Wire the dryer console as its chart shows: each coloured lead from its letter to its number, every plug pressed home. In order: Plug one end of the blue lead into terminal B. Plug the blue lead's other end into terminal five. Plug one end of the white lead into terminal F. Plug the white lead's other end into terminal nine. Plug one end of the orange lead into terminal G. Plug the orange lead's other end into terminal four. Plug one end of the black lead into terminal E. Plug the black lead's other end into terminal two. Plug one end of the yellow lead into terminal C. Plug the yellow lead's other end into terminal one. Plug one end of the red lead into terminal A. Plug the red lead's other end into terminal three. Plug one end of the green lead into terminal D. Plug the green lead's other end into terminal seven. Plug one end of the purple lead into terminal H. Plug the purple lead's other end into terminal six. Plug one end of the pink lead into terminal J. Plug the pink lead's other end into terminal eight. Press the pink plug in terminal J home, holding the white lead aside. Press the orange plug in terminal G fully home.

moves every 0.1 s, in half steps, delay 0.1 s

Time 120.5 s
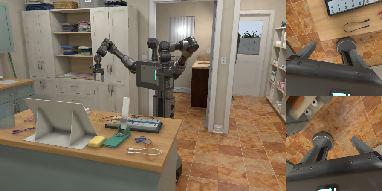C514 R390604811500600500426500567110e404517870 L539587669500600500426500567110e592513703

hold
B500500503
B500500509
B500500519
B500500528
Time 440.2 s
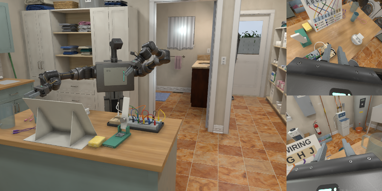C514 R308595616444525421418500557050e298580718 L467565665432567471460500592021e545538738

R490588526543460479500
R480590515553484477500
R473590508557508475500e534488448
R475590507553522477500e551488432
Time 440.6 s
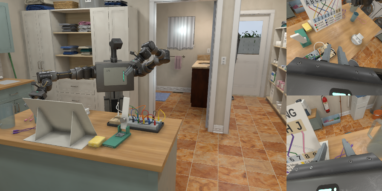C514 R305613621472555421406500533050e290580728 L466565665432568470460500592021e545538738

R481584506544524481500
R487572506527516488500
R493558503513508494500
R495538504505504498500
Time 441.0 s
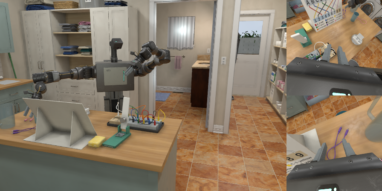C514 R301631622472579446411500546050e300579717 L467565665432567470460500592021e545538738

R501518502
hold
R502500499
hold
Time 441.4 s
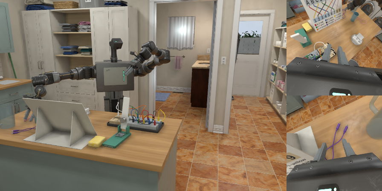C514 R300636622472581448412500548050e300581716 L467565665432567471460500592021e545538738

hold
R495506493500500500496
R492516486
R485534471500500500496
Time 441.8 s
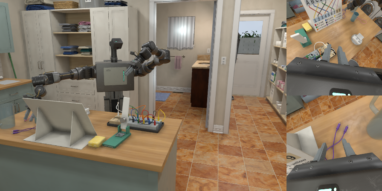C514 R300637622472581448412500548046e301581716 L467565665432567471460500592021e545538738

R478548459
R477554458500500500496
R480550463
R489540479498500501496
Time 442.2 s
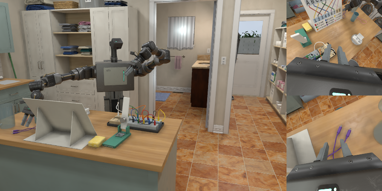C514 R296646614472581449412500548038e306585711 L467565665432568470460500592021e545538738

R496528491
R499518498498500501496
R500512500
R500506500500500500496
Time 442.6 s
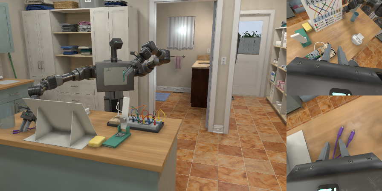C514 R295652611472581448412500548030e309588709 L467565665432567471460500592021e545538738

hold
R502504499502500499496
hold
R502504499500500500496
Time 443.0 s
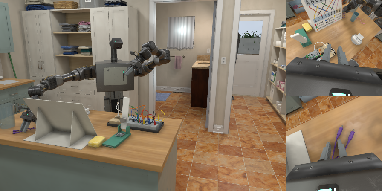C514 R294653612472581448412500548023e309589709 L467565665432567470460500592021e545538738

hold
R502504499500500500497
hold
R500504500502500499496
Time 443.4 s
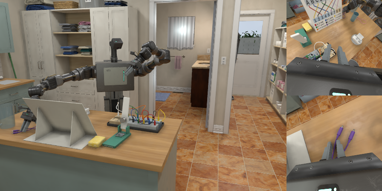C514 R295653612471581448412500548015e309589709 L467565665432567470460500592021e545538738

hold
R498504501500500500497
hold
R498504501500500500497
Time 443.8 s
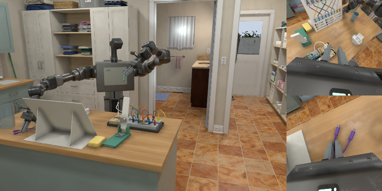C514 R295653611472581448412500548007e309589708 L467565665432567470460500592021e545538738

hold
hold
hold
hold
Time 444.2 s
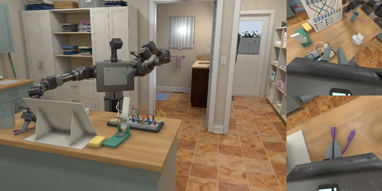C514 R295653611472581448412500548003e309589709 L467565665432567470460500592021e545538738

R500498500
R500488500
R499460498
R500432500
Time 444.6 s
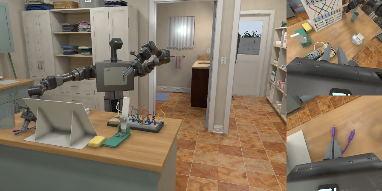C514 R295651611472581448412500548003e309588709 L467565665432568471460500592021e545538738

R500406500501498502500e496448495
R500396500502492505500
R497400497505480515500
R494418496505466526500
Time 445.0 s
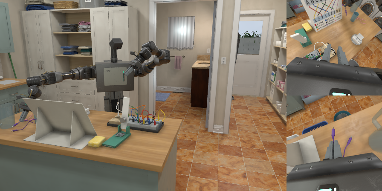C514 R295632611472580448410497544003e308579708 L467565665432567471460500592021e545538738

R489436494509450542500
R483448492512438553500
R483454492514432562500
R483458492515432565500
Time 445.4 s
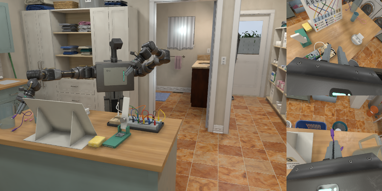C514 R292619610468574441407465507003e306572710 L467565665432567471460500592021e545538738

R485458491516434567500
R485458491518434571500e483474521
R483458492519438573500
R483456492519440574500
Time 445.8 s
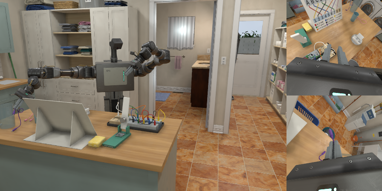C514 R289610608463565433443428462003e302568715 L467565665432567471460500592021e545538738

R485456491521442574500
R484458494522446575500
R484458494523448577500
R486458493524450579500
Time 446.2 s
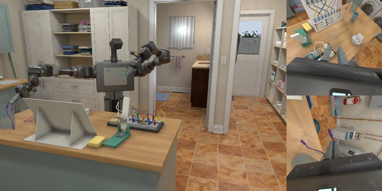C514 R285601606460554426507421438003e300564718 L467565665432567471460500592021e545538738

R485456491524454581500
R486458493524458579500e495476513
R487462495520464572500
R489470496517472558500
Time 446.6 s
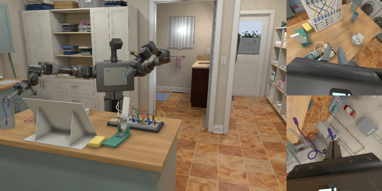C514 R282592605456543421565454439003e298560721 L467565665432568471460500592021e545538738

R492482497512482538500
R497490497506490519500
R500496500501496508500
hold
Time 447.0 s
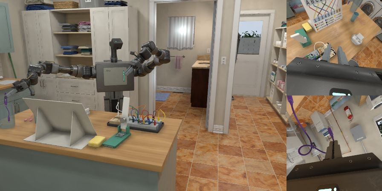C514 R281589604456538419580476445003e297558722 L467565665432567471460500592021e545538738

hold
R500498500
hold
hold
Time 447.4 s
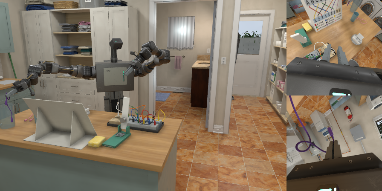C514 R281589604456538419580476445003e297558723 L467565665432567471460500592021e545538738

hold
hold
hold
R501496502 L501502502500500500532
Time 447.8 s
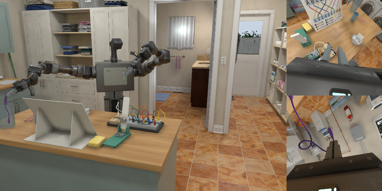C514 R281589604456538419580476445003e297558723 L467565665432567471460500592021e545538738

R501494502 L501504502
R500488500 L501508502
R500482500 L499510503498500501500
R500476500 L499510503
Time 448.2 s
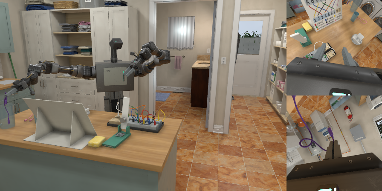C514 R281587604456538419580476445003e297558723 L467566665432567470460500592053e545539738

R501470502 L502508504
R503466501
R503460501
R505452502
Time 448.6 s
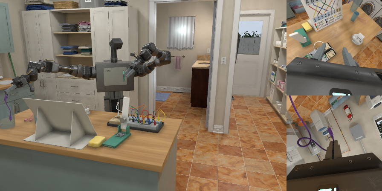C514 R281581604456538419580476445003e298556723 L467567666432567470460500592053e546541738

R510442502500498500500
R520434506500494500500
R530430509500492500500e508464508
R542424512500488500500
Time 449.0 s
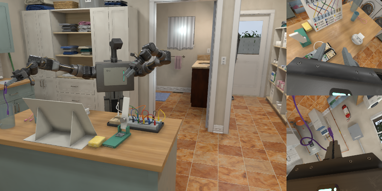C514 R284569605458538417582476448003e299551723 L467567666432567470460500592053e546540738

R550418515500486500500
R560414517500484500500
R570412520500480500500
R582408523500476500500
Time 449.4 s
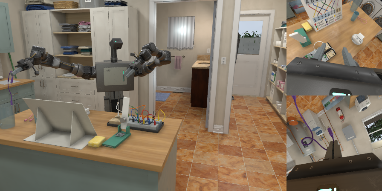C514 R295552608467538413587476457003e301543725 L467567666432567470460500592053e546540738

R591408528500474500500
R601414530500470500500e516456517
R608422532500464500500e514460518
R608436533500462500500e509470516
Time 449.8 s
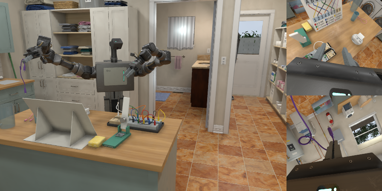C514 R315533614486537408594476476003e303535728 L467567666432567470460500592053e546541738

R616444535500458500500
R619456538500456500500
R623466538502454499500
R629478542502448499500
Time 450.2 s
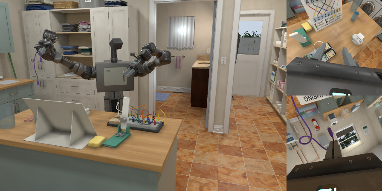C514 R339522622513537408597476505003e305530731 L467567666432567470460500592053e546540738

R632488543500446500500
R633496545499444498500e501504493
R636498547499442498500
R635500550500442500500
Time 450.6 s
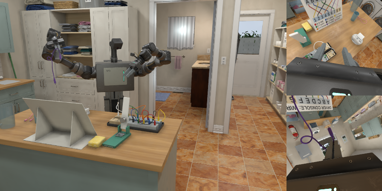C514 R366520631547537420588476541003e306529730 L467567666432567470460500592053e546540738

R635500550500442500500
R637502549502444499500
R635502550501446497500
R636500552499446498500e545496463
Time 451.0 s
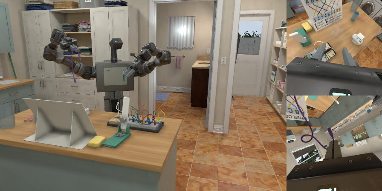C514 R394520642574538445566476572003e311529724 L467567666432567470460500592053e546540738

R632500552499450498500
R630500552500452500500
R625500550500454500500
R616500545499460498500
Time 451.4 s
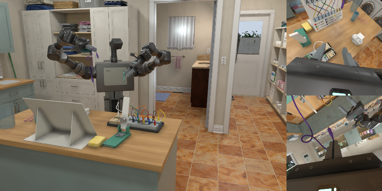C514 R422520654589538474536477590003e322528716 L467567666432567470460500592053e546540738

R602500538501466497500
R585500535501472497500
R573500532500476500500
R557500525500482500500
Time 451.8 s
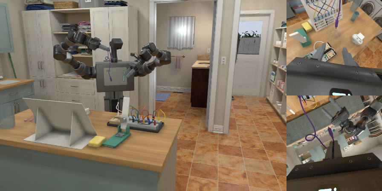C514 R442520662593537496514476596003e336527709 L467567666432567470460500592053e546540738

R546498519499486498500
R532498512499490498500
R518500507
R506500504500498500500
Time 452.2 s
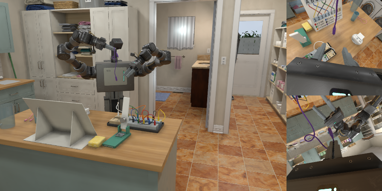C514 R451520665593537505505476597003e345526706 L467567666432567470460500592053e546540738

R502500504
hold
hold
hold
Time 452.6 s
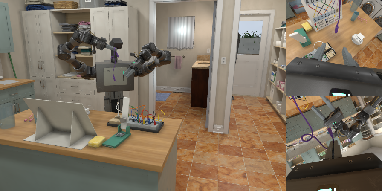C514 R452520666593537505504476597003e345526706 L467567666432567470460500592053e546541738

hold
hold
hold
hold
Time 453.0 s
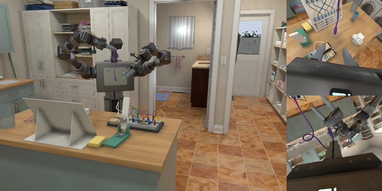C514 R452520666593537505504476597003e345526706 L467567666432567470460500592053e546541738

hold
hold
hold
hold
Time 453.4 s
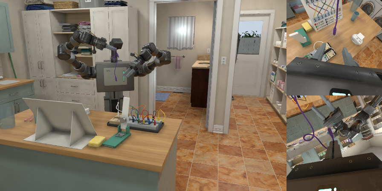C514 R452520666593537505504476597003e345526706 L467567666432567470460500592053e546541738

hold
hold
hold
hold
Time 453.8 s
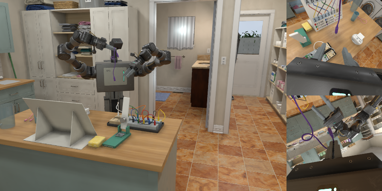C514 R452520666593537505504476597003e345526706 L467567666432567470460500592053e546541738

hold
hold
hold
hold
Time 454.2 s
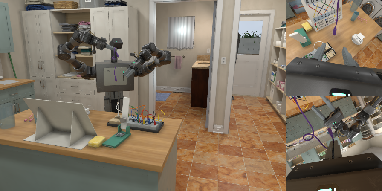C514 R452520666593537505504476597003e345526706 L467567666432567470460500592053e546541738

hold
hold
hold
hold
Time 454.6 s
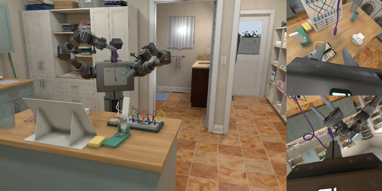C514 R452520666593537505504476597003e345526706 L467567666432567470460500592053e546541738

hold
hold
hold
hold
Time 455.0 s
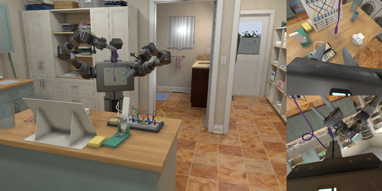C514 R452520666593537505504476597003e345526706 L467567666432567470460500592053e546541738

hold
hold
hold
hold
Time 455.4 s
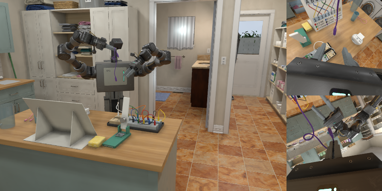C514 R452520666593537505504476597003e345526706 L467567666432567470460500592053e546541738

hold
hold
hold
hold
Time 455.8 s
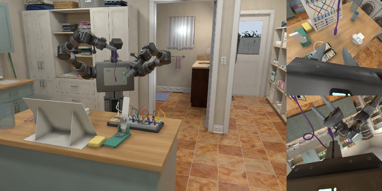C514 R452520666593537505504476597003e345526706 L467567666432567470460500592053e546541738

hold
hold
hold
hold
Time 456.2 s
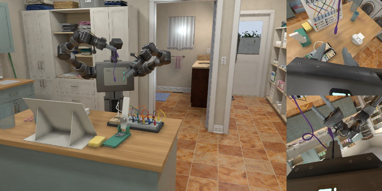C514 R452520666593537505504476597003e345526706 L467567666432567470460500592053e546541738

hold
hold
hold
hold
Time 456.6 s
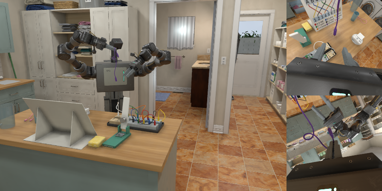C514 R452520666593537505504476597003e345526706 L467567666432567470460500592053e546541738

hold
L497500499500496500500
L492500497501490497500
L482502495502478490500
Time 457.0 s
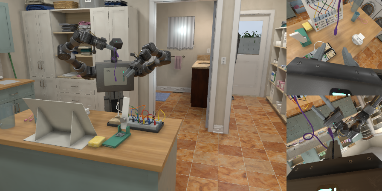C514 R452520666593537505504476597003e345526706 L466568665433567469458500591053e546541738

L473500492504466485500
L466500493506458484500
L465502494508456483500
L467504495511456484500
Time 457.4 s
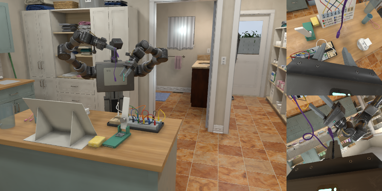C514 R452520666593537505504476597003e345526706 L461568664449574457437502578053e539535736

L468504492511456484500
L471506489511462486500e411452497
L469508485510468489500e413456501
L474512476507478495500e430478494
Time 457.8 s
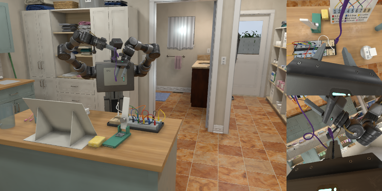C514 R452520666593537505504476597003e345526706 L454569662471582452418504556053e522526734

L477518468503490497500
L487516471
R504500498 L494510481
hold
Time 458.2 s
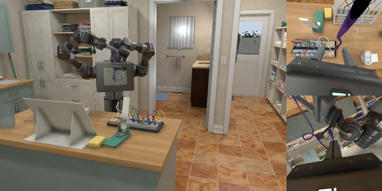C514 R451520666593537505504476597003e345526706 L450572656476584452414504550053e510524732

L498500501
hold
hold
hold
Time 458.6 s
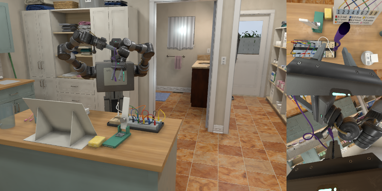C514 R452520666593537505504476597003e345526706 L450572656476584452414505551053e510525732

hold
hold
hold
hold
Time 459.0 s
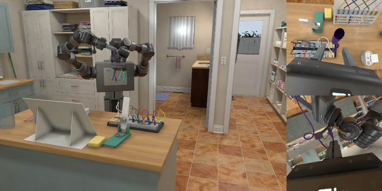C514 R452520666593537505504476597003e345526706 L450572656476584452414505551053e510525732

hold
hold
hold
hold
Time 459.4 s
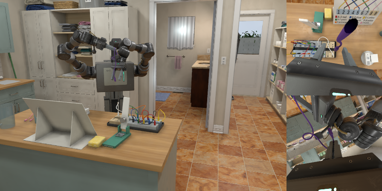C514 R452520666593537505504476597003e345526706 L450572656476584452414505551053e510525732

hold
hold
hold
hold
